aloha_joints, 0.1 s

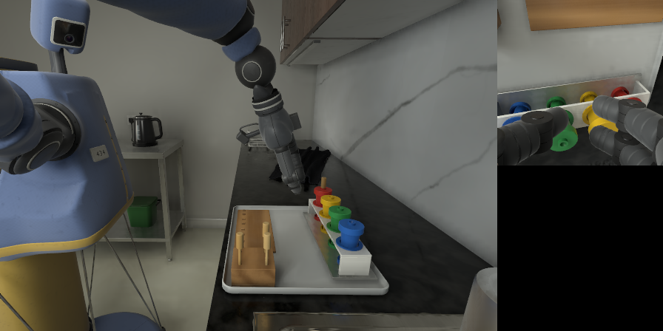R joints 139 58 -121 127 -66 10 82, 685 -286 1034, 38 17 -91, 16 95 25, 20, tips 0 -22 177, 15 21 178, -15 20 178. Torso joints 529. Base. Camera 524 -839 1219, 9 96 -26, 100 -9 1
[2.430, 1.008, -2.109, 2.217, -1.156, 0.175, 1.430, 0.13, 0.000, -0.022, 0.177, 0.015, 0.021, 0.178, -0.015, 0.020, 0.178, 0.529, 0.000, 0.000, 0.000]

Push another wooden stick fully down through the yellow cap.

[2.491, 1.110, -2.139, 2.284, -1.205, 0.187, 1.400, 0.14, 0.000, -0.023, 0.177, 0.015, 0.020, 0.178, -0.015, 0.019, 0.178, 0.529, 0.000, 0.000, -0.001]
